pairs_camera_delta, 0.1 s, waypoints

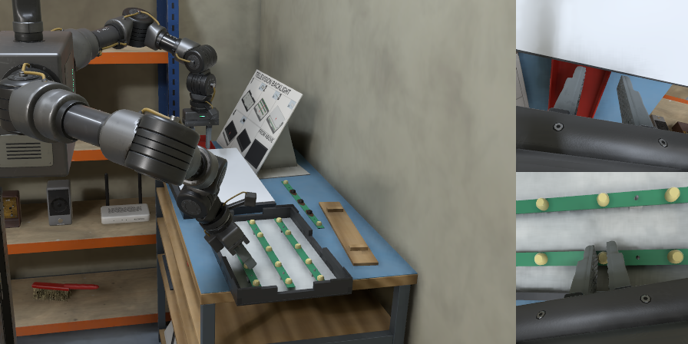R -21 197 1464, 49 72 50, 42 31 -85, 13. L -189 -88 2159, -5 92 39, -96 7 -29, 40. Camera 1519, 3 -94 -33

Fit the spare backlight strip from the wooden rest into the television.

R: position x=+0 y=+0 z=+0 rotation rx=-0.3 ry=+0.5 rz=-0.1 grip=-13 | L: position x=+0 y=+0 z=+0
